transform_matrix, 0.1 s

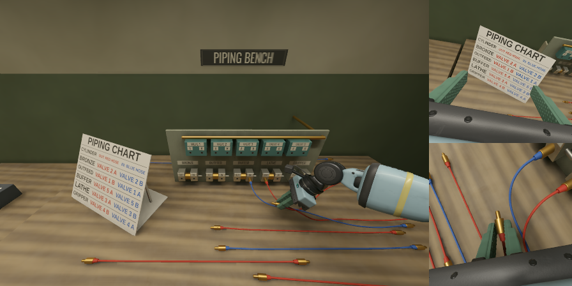R 535 -257 926, 14 48 -87, 96 -29 -1, 15. L 360 516 1251, 83 -9 -55, -11 -99 0, 110. Base. Camera 170 0 1403, 87 0 -49, 0 -100 0
right matrix: 0.260 0.956 0.135 0.535 0.828 -0.293 0.477 -0.257 0.496 -0.012 -0.868 0.926; gripper: 0.015
left matrix: 0.544 -0.107 0.832 0.360 -0.063 -0.994 -0.087 0.516 0.837 -0.004 -0.548 1.251; gripper: 0.110
base: 0.000 0.000 0.000

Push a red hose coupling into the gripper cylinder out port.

right matrix: 0.394 0.894 0.212 0.539 0.774 -0.447 0.449 -0.271 0.496 -0.012 -0.868 0.932; gripper: 0.000
left matrix: 0.544 -0.107 0.832 0.360 -0.062 -0.994 -0.087 0.516 0.837 -0.005 -0.548 1.251
